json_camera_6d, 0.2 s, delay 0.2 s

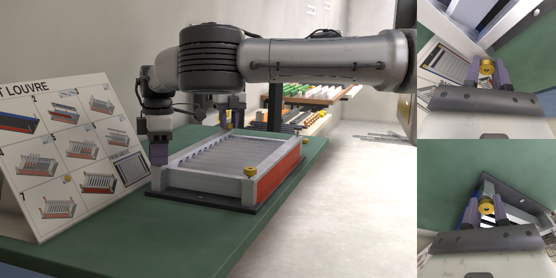R 64 -47 1439, -2 97 23, 96 -5 27, 26. L -114 42 1041, -2 97 23, 21 23 -95, 26. Base. Camera 365, 2 -97 -23
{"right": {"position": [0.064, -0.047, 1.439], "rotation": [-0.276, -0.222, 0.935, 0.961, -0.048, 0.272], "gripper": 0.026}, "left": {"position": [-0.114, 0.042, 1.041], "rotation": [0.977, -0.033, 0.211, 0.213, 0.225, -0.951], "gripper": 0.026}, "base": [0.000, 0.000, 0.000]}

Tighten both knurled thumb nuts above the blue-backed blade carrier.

{"right": {"position": [0.064, -0.047, 1.439], "rotation": [0.573, -0.177, 0.800, 0.820, 0.141, -0.556], "gripper": 0.015}, "left": {"position": [-0.114, 0.042, 1.041], "rotation": [0.786, 0.150, -0.600, -0.618, 0.171, -0.767], "gripper": 0.016}, "base": [0.000, 0.000, 0.000]}
